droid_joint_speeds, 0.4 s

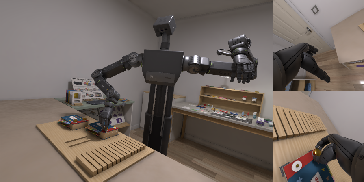R joints 10 63 -54 124 8 -55 67, 381 -240 76, -1 -1 -100, 100 7 -1, 23, tips 10 23 104, 20 59 105, 5 59 105, -8 33 49, -18 34 44. L joints -48 82 72 133 80 -80 36, 395 361 419, 0 0 -100, -100 0 0, 81, tips 13 10 103, 18 -89 104, 3 -90 105, -11 -90 102, -24 -88 86. Torso joints 845. Base. Camera 1102 124 400, -95 -27 -12, -29 95 10

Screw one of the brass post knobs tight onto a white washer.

[1.00, 0.19, -0.92, -0.42, 2.24, 0.85, -2.96, 0.73, 0.002, -0.003, -0.002, 0.003, -0.004, 0.000, 0.000, 0.000, 0.000, 0.000, 0.000, 0.000, 0.000, 0.000, 0.000, 0.00, -0.01, 0.00, 0.00, 0.00, 0.00, 0.00, 0.00, 0.000, 0.000, 0.000, 0.000, 0.000, 0.000, 0.000, 0.000, 0.000, 0.000, 0.000, 0.000, 0.000, 0.000, 0.000, 0.001, 0.000, 0.000, 0.000]
